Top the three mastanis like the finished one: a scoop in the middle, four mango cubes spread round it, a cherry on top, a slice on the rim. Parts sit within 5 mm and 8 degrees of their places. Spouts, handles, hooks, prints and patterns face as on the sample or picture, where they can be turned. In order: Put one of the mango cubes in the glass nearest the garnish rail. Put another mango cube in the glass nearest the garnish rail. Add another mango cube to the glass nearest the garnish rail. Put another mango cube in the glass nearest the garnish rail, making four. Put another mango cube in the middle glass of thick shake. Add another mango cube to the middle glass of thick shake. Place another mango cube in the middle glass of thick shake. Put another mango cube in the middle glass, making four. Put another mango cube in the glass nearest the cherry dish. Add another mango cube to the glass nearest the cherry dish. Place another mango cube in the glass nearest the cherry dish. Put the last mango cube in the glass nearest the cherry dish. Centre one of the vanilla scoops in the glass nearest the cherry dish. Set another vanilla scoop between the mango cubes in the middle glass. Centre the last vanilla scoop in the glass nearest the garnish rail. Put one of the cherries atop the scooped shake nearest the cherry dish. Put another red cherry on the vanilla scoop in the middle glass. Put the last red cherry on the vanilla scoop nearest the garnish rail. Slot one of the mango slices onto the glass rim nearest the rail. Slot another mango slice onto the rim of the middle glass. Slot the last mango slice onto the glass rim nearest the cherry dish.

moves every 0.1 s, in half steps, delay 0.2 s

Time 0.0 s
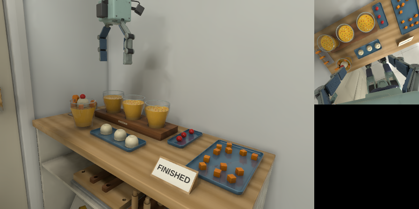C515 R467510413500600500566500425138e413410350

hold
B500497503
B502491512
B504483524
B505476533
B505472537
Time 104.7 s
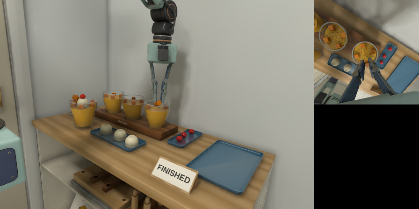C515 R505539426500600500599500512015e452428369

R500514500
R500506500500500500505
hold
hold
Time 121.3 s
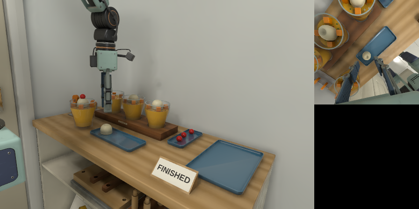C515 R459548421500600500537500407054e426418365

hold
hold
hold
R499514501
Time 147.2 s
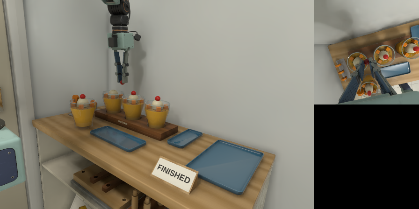C515 R463528466505600506579500438018e431431384

R482502510
hold
R500500500
hold
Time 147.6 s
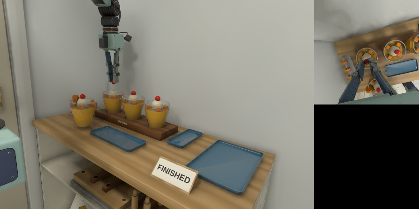C515 R455529471505600506578500438018e427433386

R500502500
R500514500
R499528499
R499532499
R500528500
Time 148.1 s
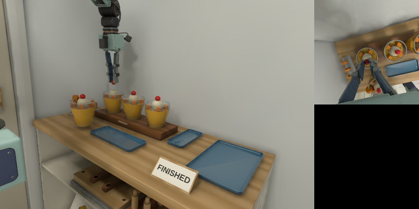C515 R455530470504600506579500438018e427433386

R500518500
R500510500500500500507
hold
hold
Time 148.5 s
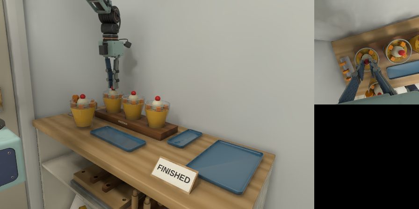C515 R454536470504600506579500438018e427434388

hold
hold
hold
R500482500
R499466501500500500496
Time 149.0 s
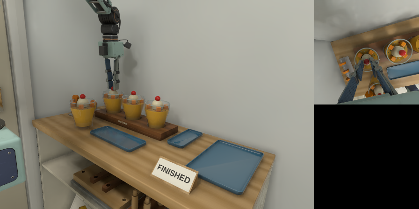C515 R454537470504600506579500438026e427434388

R494460503499494499500
R492466506499486499500
R484480513497478500500
R479496516497470500500
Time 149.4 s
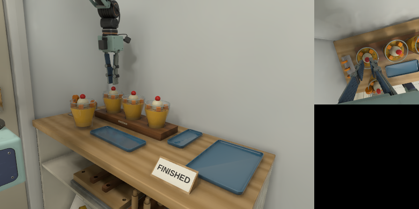C515 R453530471505600506580500441022e427433387

R475504520497466500500
R473506518497464500500
R473506518499464499500
R473506518499464499500
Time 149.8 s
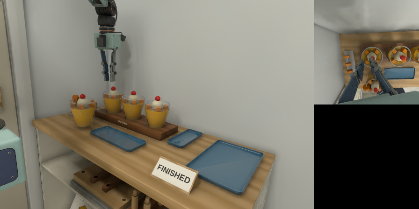C515 R449529474504600505592499460022e427435388

R473508518497462500500
R476512518497462500500
R477518517497464500500
R477520514499464499500
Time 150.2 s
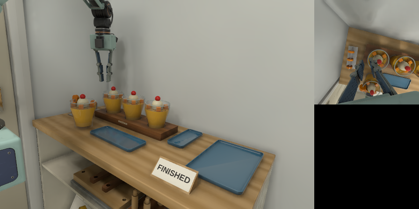C515 R443530478503600504599497488022e427438391

R479518516500464500500
R479520516499462501500
R479522516497464500500
R479524516497464500500
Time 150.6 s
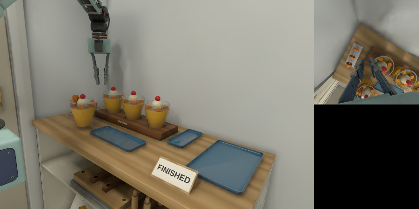C515 R438534482502600503599497516022e427442395

R479522516500462500500
R482524513500462500500
R482524513499464501500
R480524514499464501500
